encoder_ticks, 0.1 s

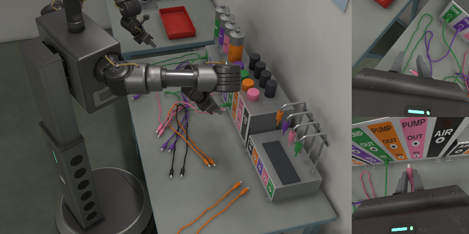R joints 99 46 -130 132 -68 -56 12, 486 -363 139, 61 -19 -77, -30 -95 0, 15. L joints 94 33 -112 124 -71 -43 -1, 536 221 158, 57 0 -82, 0 -100 0, 34. Torso joints 785. Base. Camera -487 -1296 1420, 44 56 -70, 79 -62 -1
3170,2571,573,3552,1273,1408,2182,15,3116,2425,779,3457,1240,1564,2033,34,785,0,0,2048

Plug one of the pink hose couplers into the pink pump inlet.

3045,2588,618,3434,1338,1332,2124,0,3116,2422,778,3458,1238,1562,2038,34,786,0,0,2048
